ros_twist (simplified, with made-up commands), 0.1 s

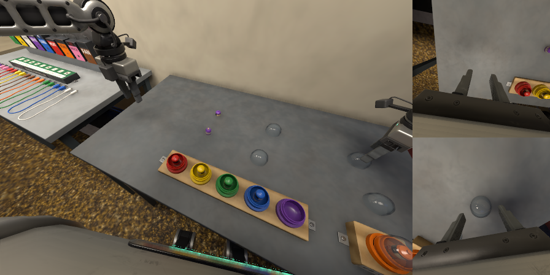R 449 -469 58, 0 0 -100, 71 -70 0, 74. L 470 330 157, 0 0 -100, -30 -95 0, 40. Base. Head 10 51. Camera 115 13 430, 62 11 -77, 18 -98 0

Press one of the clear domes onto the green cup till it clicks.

right_twist: {linear: {x: -0.005, y: -0.002, z: -0.090}, angular: {x: 0.00, y: 0.00, z: 0.00}}
right_gripper: {position: 0.074}
left_twist: {linear: {x: 0.000, y: 0.000, z: 0.000}, angular: {x: 0.00, y: 0.00, z: 0.00}}
left_gripper: {position: 0.040}
cmd_vel: {linear: {x: 0.000, y: 0.000}, angular: {z: 0.00}}
head: {pan: 0.00, tilt: 0.00}
